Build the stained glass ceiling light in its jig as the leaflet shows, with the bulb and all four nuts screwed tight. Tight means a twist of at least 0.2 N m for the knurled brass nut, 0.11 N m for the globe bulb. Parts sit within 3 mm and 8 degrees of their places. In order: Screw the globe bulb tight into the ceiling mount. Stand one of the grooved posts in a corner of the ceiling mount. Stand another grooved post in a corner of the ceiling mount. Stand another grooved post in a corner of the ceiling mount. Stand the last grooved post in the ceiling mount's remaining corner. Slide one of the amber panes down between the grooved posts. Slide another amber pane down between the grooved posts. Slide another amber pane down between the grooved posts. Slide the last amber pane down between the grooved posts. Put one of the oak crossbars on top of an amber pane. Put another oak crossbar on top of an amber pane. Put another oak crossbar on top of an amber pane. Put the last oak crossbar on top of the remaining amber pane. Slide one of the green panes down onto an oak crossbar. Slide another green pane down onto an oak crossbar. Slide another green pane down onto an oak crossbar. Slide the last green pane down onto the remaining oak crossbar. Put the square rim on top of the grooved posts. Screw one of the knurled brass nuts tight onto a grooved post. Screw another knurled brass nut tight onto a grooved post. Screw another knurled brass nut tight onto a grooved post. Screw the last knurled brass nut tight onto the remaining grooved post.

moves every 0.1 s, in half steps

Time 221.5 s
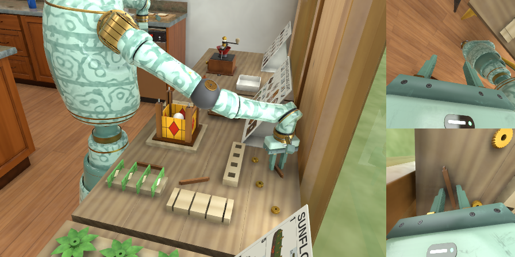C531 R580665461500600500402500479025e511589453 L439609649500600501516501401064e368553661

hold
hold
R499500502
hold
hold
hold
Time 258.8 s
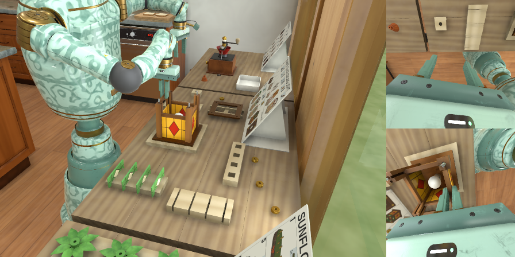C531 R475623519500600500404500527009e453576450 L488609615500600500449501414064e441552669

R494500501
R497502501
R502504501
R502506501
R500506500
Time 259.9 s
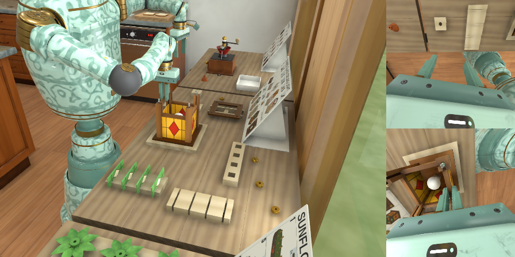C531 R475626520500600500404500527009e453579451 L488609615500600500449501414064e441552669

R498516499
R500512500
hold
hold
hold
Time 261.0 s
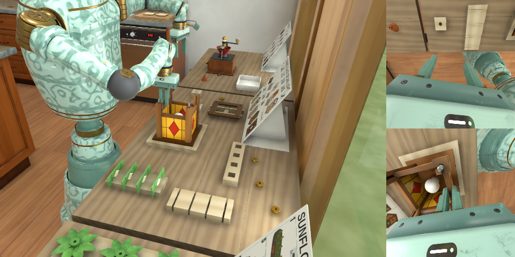C531 R475631520501600500404500527009e451582451 L488609615500600500449501414064e441552669

R498506499e493516500
R500514500e492520502
R500510500
hold
hold
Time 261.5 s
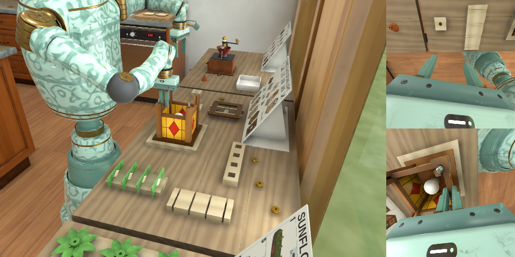C531 R475633520501600500404501527009e450585451 L488609615500600500449501414064e441553669

R498506499
R500510500
R500508500
hold
hold
hold
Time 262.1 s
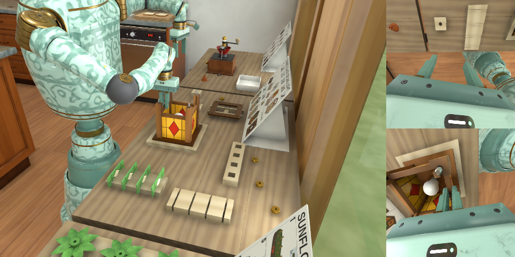C531 R475635520501600500404501527009e450586452 L488609615500600500449501414064e441553669

R500504500
R500510500
hold
R498506499503500499500
hold
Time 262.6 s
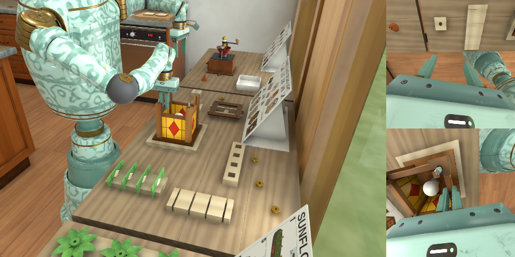C531 R475635520501600499404501527009e450586452 L488609615500600500449501414064e441552669

hold
R500506500503500499519
hold
hold
hold
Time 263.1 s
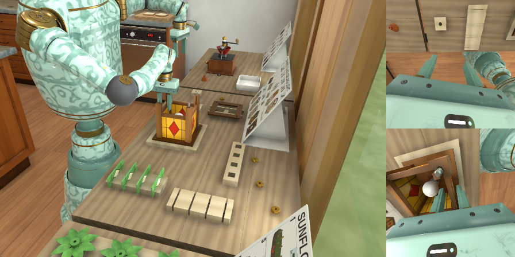C531 R475636519501600500404500527028e449587452 L488609615500600500449501414064e441553669

hold
hold
hold
R498484499
R497462501
R499432502
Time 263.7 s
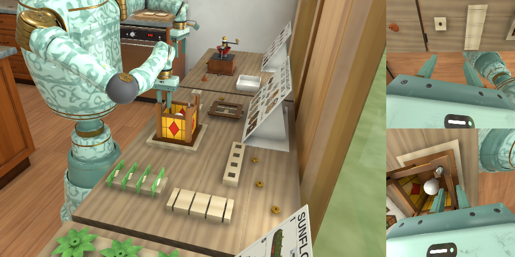C531 R475634519501600501404501527028e450584451 L488609615500600500449501414064e441553669

R501408498
R500406486e517430482
R499420466
R499446430
R500472396
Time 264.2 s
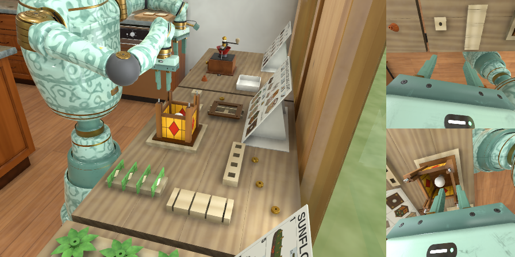C531 R475611511501600500404501527028e452567442 L488609615500600500449500414064e441552669

R500496377e440508407
R501514373501500503497e428526411
R500528375e421530421
R501536376e417530430
R499544379e418532443
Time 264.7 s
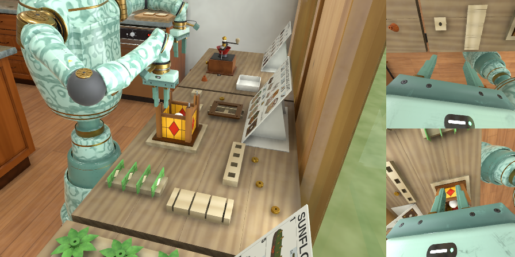C531 R475615478500600501404500526025e432573420 L488609615501600500449501414064e441553669

R499552379498502499500
R500558385
R500564389
R501572395
R500578403
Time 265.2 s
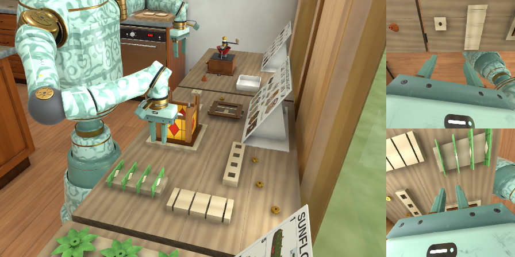C531 R475632447500600501404500527025e412581411 L488609615501600500449501414064e441553669

R501582423
R500578447
R499560473
R499540490
R499522497
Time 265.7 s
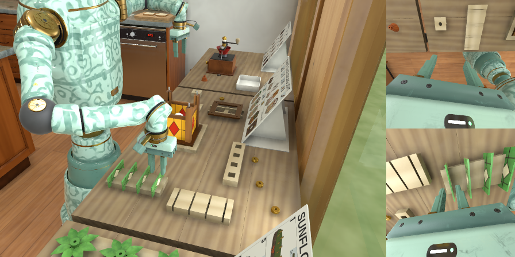C531 R475650434500600501404500527025e407588412 L488609615500600500449501414064e441553669

hold
hold
hold
hold
hold
R499500502
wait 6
R500514500
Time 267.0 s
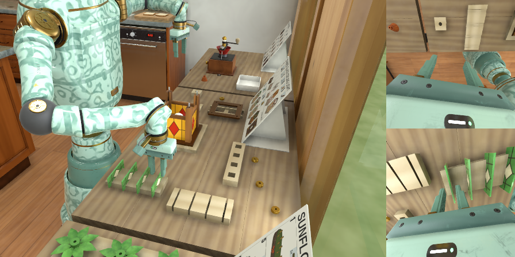C531 R475651434500600501404500527025e406588412 L488609615500600500449501414064e441553669

R500530500
R497538501
R498534499498500499500
R498520499
hold
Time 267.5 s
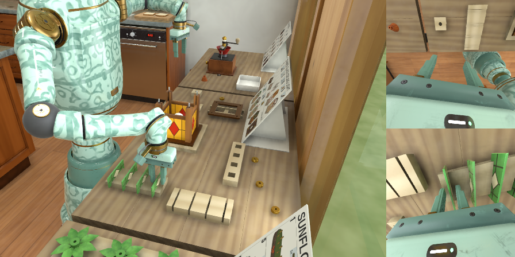C531 R475659434500600500404500527025e406592414 L488609615500600500449501414064e441553669

R500500500
R500500500500500500475
hold
hold
hold
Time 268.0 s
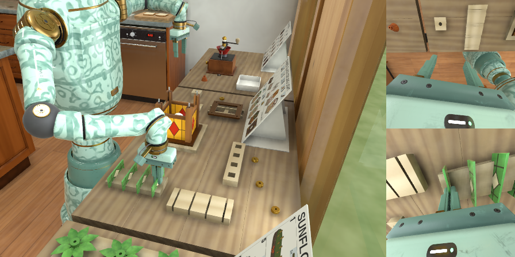C531 R475659434500600500404500527003e406592414 L488609615500600500449501414064e441553669

hold
hold
R500480500
R499458502
R499424502
R501396506
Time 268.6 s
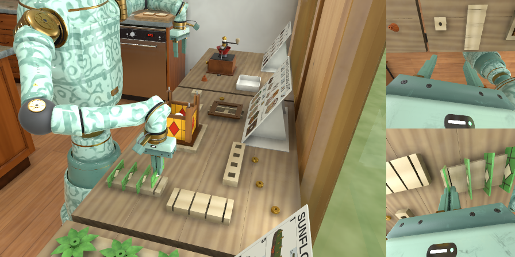C531 R475650434501600500404501527003e406588412 L488609615500600500449501414064e441553669

R507380519
R513374535
R520382557
R527394578
R535414598
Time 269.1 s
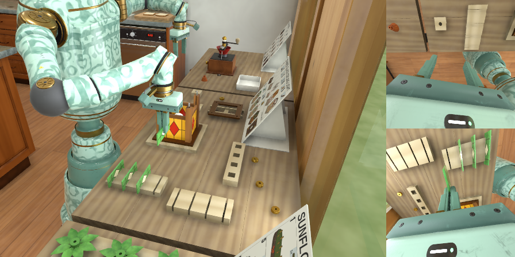C531 R481616449501600499404501527003e417574410 L488609615500600501449501414064e441553669

R541434612e591468547
R542452617e593474560
R543466623502500501500e590476570
R544478625e585482581
R545488627e579488591
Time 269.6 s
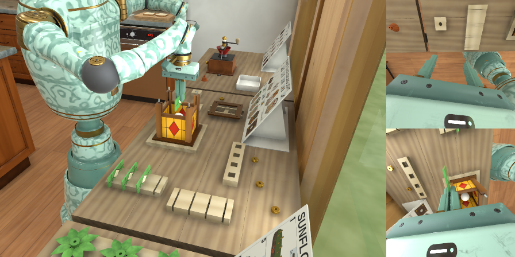C531 R493606482499600499404500527003e442566428 L488609615500600501449501414064e441552669

R547498628e570496600
R545506624501498498500e560502605
R536510604e543506594
R528512581
R517516550
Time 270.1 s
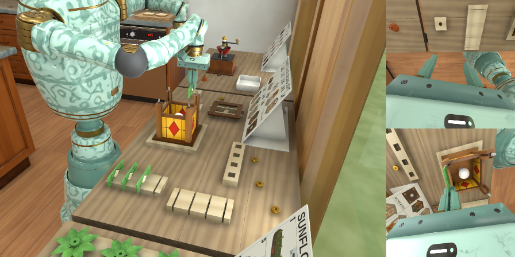C531 R503608509499600499404499527003e457566454 L488609615500600501449501414064e441553669

R509516523
R504510505
hold
R498500499
hold
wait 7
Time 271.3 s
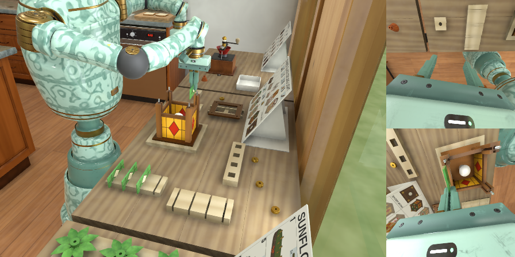C531 R504610511500600500404500527003e458567457 L488609615500600500449501414064e441553669

R498504499
R498512499500502500500
R498518499
R500520500
R500522500
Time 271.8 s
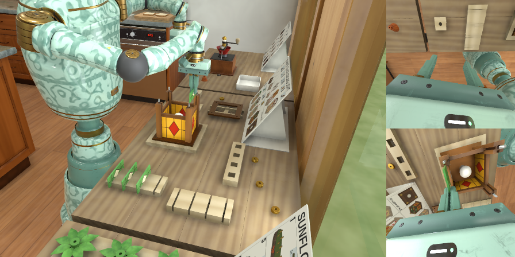C531 R504615511500600500404500527003e457570457 L488609615500600500449501414064e441553669

R500520500
R498514499
R498510499
R498510499
R500510500
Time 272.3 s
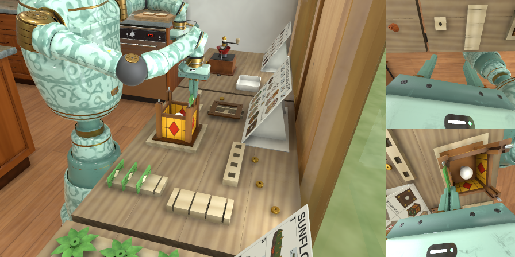C531 R504619511500600500404500527003e457573457 L488609615500600500449501414064e441553669

R500506500
hold
hold
R498512499
R498526499
